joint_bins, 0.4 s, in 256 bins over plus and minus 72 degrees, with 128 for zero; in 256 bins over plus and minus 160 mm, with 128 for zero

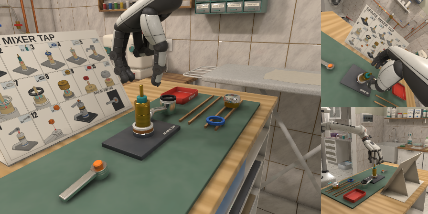R joints -36 11 87 -33 57 15, 602 357 173, -1 0 -100, 97 23 -1, 60, tips 21 26 177, 34 107 178, 9 107 178, -14 57 93, -31 55 85. Torso joints 367. Camera 182 697 296, 68 -65 -35, -69 -72 -2

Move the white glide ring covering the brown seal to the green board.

128 130 139 128 114 138 112 128 128 128 128 128 128 128 128 128 128 128 128 128 128 128 128
